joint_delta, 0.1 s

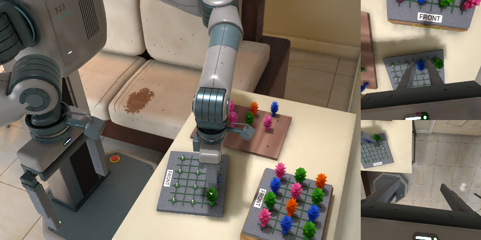R joints 103 73 -83 113 -79 106 -139, 488 -457 273, 0 0 -100, 0 -100 0, 128. L joints 87 -6 -102 68 -89 78 -86, 619 -149 45, 0 0 -100, 34 -94 0, 36. Torso joints 684. Base. Camera 923 -758 867, -40 63 -66, 87 48 -7

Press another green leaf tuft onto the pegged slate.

R499500499499499499499500 L512503508506508510502500 B500500500
